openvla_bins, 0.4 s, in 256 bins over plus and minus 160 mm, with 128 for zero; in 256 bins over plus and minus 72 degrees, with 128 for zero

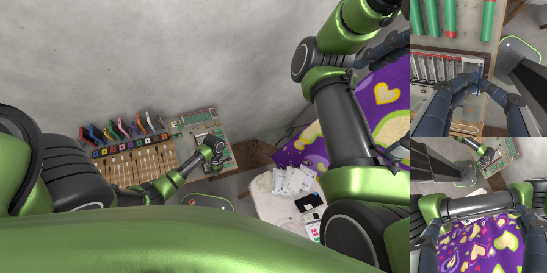R 244 -49 232, 0 41 91, 17 -90 40, 126, tips 0 -75 146, 12 74 147, -12 74 147. L 41 169 923, -7 32 94, 28 92 -29, 0, tips 0 8 145, 12 -7 146, -12 -7 146. Base. Head 10 66. Camera 1814, 0 -41 -91

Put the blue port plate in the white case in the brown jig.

128 128 128 128 128 128 255 128 128 128 128 128 128 128 128 128 127 129 130 129 129 127 0 128 128 128 128 128 128 128 128 128 128 128 128 128 128
